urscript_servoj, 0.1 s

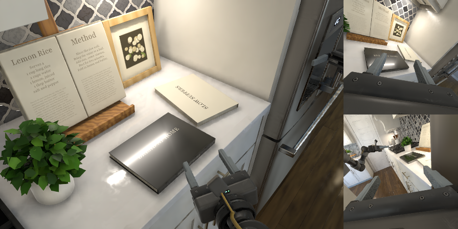R joints 1 52 9 133 -47 21 -111, 406 -217 175, 32 94 -7, 95 -32 -5, 110. L joints -7 43 47 123 -63 9 -102, 466 432 190, 83 -55 -9, -53 -82 21, 70. Torso joints 752. Camera 257 795 637, 51 -60 -61, -75 -66 2
servoj([0.0250, 0.9064, 0.1548, 2.3186, -0.8267, 0.3723, -1.9436]) # right
rq_move(0) # right
servoj([-0.1172, 0.7521, 0.8167, 2.1494, -1.1081, 0.1653, -1.7742]) # left
rq_move(92) # left
set_torso([0.752])

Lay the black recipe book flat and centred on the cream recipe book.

servoj([0.0256, 0.9063, 0.1541, 2.3171, -0.8270, 0.3730, -1.9442]) # right
servoj([0.0135, 0.8050, 0.6042, 2.0699, -1.0910, 0.0141, -1.7717]) # left
rq_move(93) # left
